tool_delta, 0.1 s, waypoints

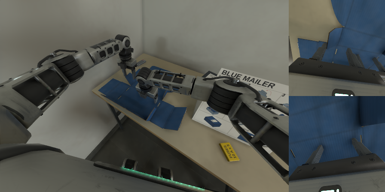R 24 476 365, 11 98 18, 85 0 -52, 93. L -98 416 504, 5 100 -3, 86 -6 -51, 64. Base. Head 12 52. Camera 1292, 0 78 62, 100 0 0

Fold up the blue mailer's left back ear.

R497500513502499500500 L509547499496501502499 B500500500 E500499
